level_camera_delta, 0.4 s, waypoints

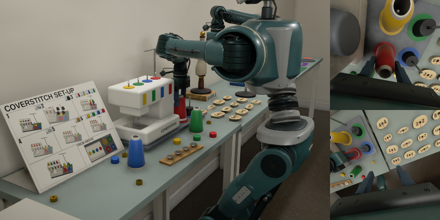R 247 297 1830, -1 100 1, 67 0 75, 63. L 69 489 1705, 0 100 -1, 53 1 85, 52. Base. Camera 599, 0 30 96, 100 0 0

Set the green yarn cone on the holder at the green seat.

R500500500 L500504500500500500512 B500500500
